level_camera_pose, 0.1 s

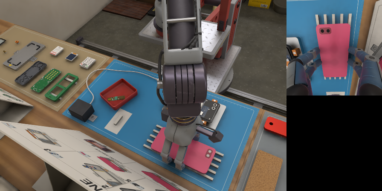R 36 582 306, 0 100 0, -53 0 -85, 71, tips 18 -44 146, 18 43 146, -18 44 146, -18 -43 146. Camera 1404, -9 76 65, 99 12 0
R509646326500600500447500415071t500500500i500500500m500500500r500500500

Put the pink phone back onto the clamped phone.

R509645326500600500447500415056t500509499i500483498m500483498r500518498
